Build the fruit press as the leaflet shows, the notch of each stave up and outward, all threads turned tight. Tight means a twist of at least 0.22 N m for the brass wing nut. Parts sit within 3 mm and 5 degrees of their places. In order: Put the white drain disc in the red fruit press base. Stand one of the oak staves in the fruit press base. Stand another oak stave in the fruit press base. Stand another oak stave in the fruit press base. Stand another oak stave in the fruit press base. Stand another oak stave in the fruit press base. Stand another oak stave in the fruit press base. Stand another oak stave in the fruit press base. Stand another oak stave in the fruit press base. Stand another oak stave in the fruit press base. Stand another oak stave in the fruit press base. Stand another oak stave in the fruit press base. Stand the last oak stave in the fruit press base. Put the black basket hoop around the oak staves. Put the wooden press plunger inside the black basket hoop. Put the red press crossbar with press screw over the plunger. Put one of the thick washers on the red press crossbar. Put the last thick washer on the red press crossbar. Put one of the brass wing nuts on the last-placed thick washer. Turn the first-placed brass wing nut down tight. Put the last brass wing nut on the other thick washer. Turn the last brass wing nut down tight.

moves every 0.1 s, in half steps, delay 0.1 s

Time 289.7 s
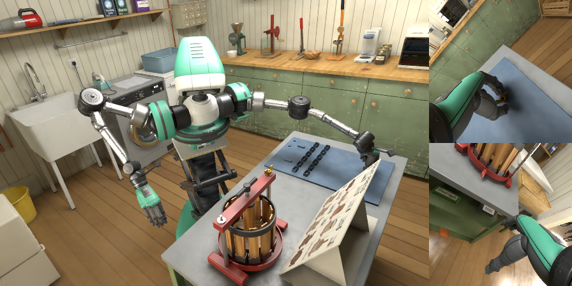C530 R422694448500600500562500421096t515488623i521605625m504606625r488607622l472604602e362587509 L661695492500600501424501435026t515474624i524434625m506433625r491460565l478461559e593633546

Lt500495500i500505500m500505500
Lt500496500i500505500m500505500
Lt500496500i500505500m500505500
Lt500496500i500505500m500505500
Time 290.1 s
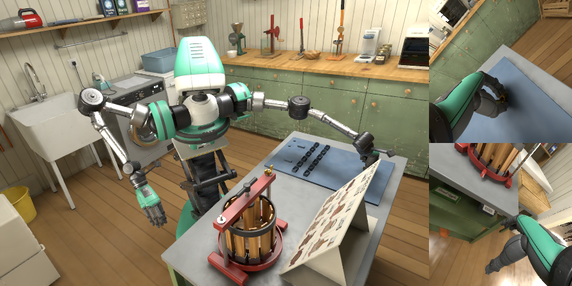C530 R422694448500600500562500421096t515488623i521605625m504606625r488607622l472604602e362587509 L661695492500600501424501435015t515469624i524439625m506438625r491460565l478461559e593633546

Lt500496500i500505500m500502500
Lt500501500i500505500m500499500
Lt500496499i499502499m500502499
Lt501489497i499503498m500506498r500500499l501500498
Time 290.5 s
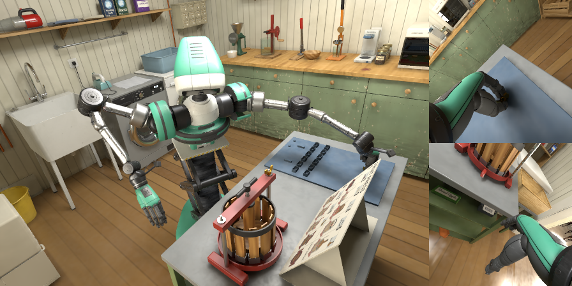C530 R422694448500600500562500421096t515488623i521605625m504606625r488607622l472604602e362587509 L661695492500600501424501435012t515468625i524444626m506439625r491460565l478461559e593633546

Lt501486496i499503498m500507498r500500497
L500496500t501488496i499504498l501499497
L500480500r500500497
L496464498500502500500i499505499m500507497r500500497l500500498
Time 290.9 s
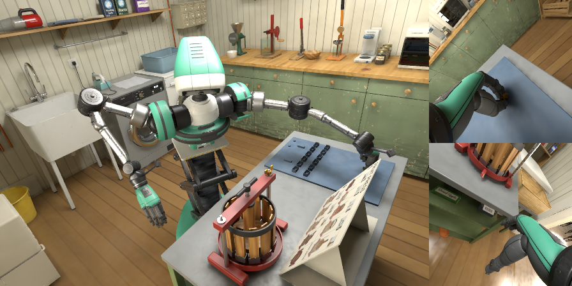C530 R422694448500600500562500421096t515488623i521605625m504606625r488607622l472604602e362587509 L661693492500600501424501435003t516462623i523445624m506442625r491460562l479460556e593632546

L478458488500506500500t500496499i500502500m500503498l500500498
L454460477500514502500t500494498m500504498r499500497l500500498
L428454461500524502500t500493498i499502499l500499498e508476532
L409446451500532500500t501492497i499503499m499504498r500499497l500499498e508472526
